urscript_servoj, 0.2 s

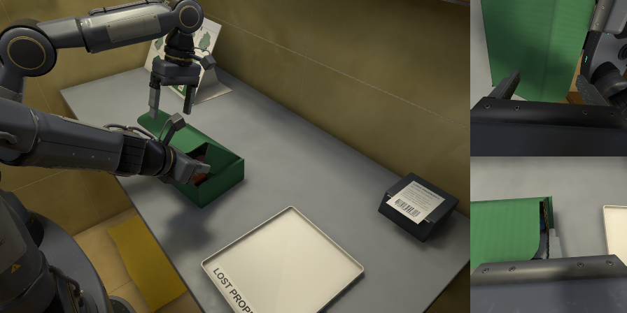R joints -75 20 -55 129 -97 18 108, 469 -122 120, 76 -1 -65, 0 -100 2, 2. L joints -34 51 -16 44 2 112 -63, 494 16 204, -34 -1 -94, -94 -5 34, 96. Torso joints 413. Base. Camera 131 -570 623, 54 54 -65, 70 -71 -1
servoj([-1.3061, 0.3412, -0.9603, 2.2581, -1.6867, 0.3180, 1.8762]) # right
rq_move(251) # right
servoj([-0.5849, 0.8908, -0.2776, 0.7646, 0.0392, 1.9521, -1.0936]) # left
rq_move(33) # left
set_torso([0.413])
set_base([0.000, 0.000, 0.0000])

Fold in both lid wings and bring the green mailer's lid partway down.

servoj([-1.3068, 0.3386, -0.9596, 2.2595, -1.7016, 0.3208, 1.8924]) # right
rq_move(254) # right
servoj([-0.5422, 0.9782, -0.1828, 0.6999, 0.0145, 1.9922, -1.1072]) # left
set_base([0.000, 0.000, -0.0001])
